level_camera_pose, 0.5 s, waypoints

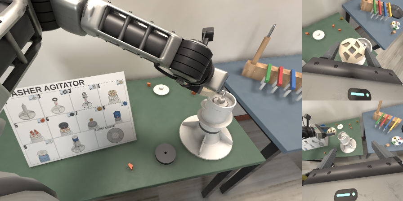R 418 93 152, -21 65 73, 96 0 28, 110. L 168 278 360, 47 66 58, 77 0 -64, 76. Base. Head 23 45. Camera 583, 0 71 71, 100 0 0
R604523288479565573596500528110 L542569340547566558577500436076 B500500500 E500500

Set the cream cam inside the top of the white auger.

L559572340548566558577500436074
